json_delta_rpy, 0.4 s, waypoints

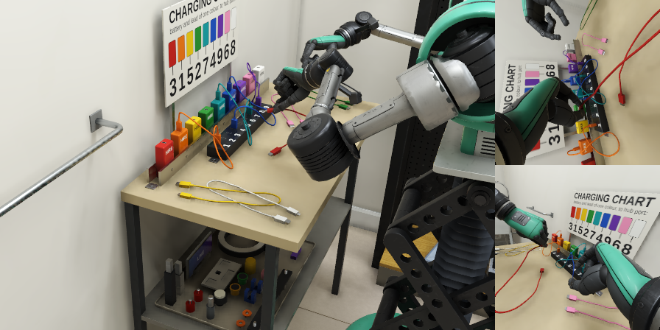R 455 -299 163, 6 63 -78, 78 45 42, 14, tips 15 26 125, 15 67 125, 7 44 74, -9 40 66, -22 39 59. L 476 -92 137, 61 25 -76, -40 91 -3, 1, tips 15 -36 124, 16 -57 126, 6 -45 62, -10 -43 56, -22 -42 51. Base. Camera 17 1188 744, 33 -80 -50, -91 -40 4

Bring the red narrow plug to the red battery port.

{"right": {"position": {"x": -0.8, "y": 0.1, "z": -0.9}, "rotation": {"roll": 0.0, "pitch": 0.1, "yaw": -0.4}, "thumb": {"thumb_x": 0.4, "thumb_y": 0.6, "thumb_z": 0.2}, "index": {"index_x": -0.3, "index_y": 1.9, "index_z": 1.6}, "middle": {"middle_x": -0.1, "middle_y": 0.3, "middle_z": -1.0}, "ring": {"ring_x": 0.0, "ring_y": 0.0, "ring_z": 0.1}, "little": {"little_x": 0.2, "little_y": 0.4, "little_z": -0.7}}, "left": {"position": {"x": 7.5, "y": 86.4, "z": 3.3}, "rotation": {"roll": -3.4, "pitch": 10.0, "yaw": 9.1}, "grip": 0.00, "thumb": {"thumb_x": 3.2, "thumb_y": -26.8, "thumb_z": -11.0}, "index": {"index_x": 5.6, "index_y": 27.8, "index_z": -12.8}, "ring": {"ring_x": 0.7, "ring_y": 0.5, "ring_z": -0.4}, "little": {"little_x": 0.6, "little_y": 0.7, "little_z": 0.3}}, "base": {"forward": 0.0, "left": -0.7, "turn_left": 0.0}}
